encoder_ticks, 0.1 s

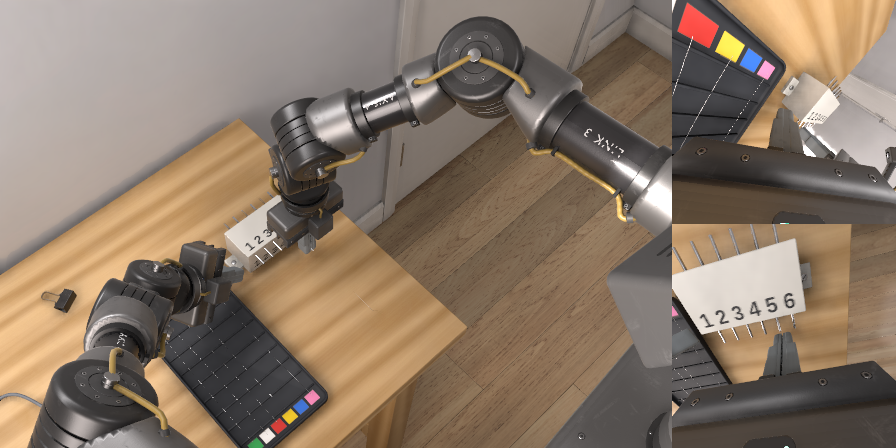R joints 94 5 -124 69 -59 16 -20, 604 -114 842, 0 0 -100, -6 -100 0, 0. L joints 88 10 -135 66 -1 26 -168, 643 3 842, 8 -69 -72, 35 -65 67, 0. Torso joints 734. Camera 118 326 1915, 38 -39 -84, -71 -70 1
3122,2102,632,2831,1376,2228,1825,0,3055,2166,513,2797,2039,2343,133,0,734

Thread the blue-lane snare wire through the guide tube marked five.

3122,2101,631,2831,1377,2228,1822,19,3055,2166,513,2797,2039,2343,133,0,734
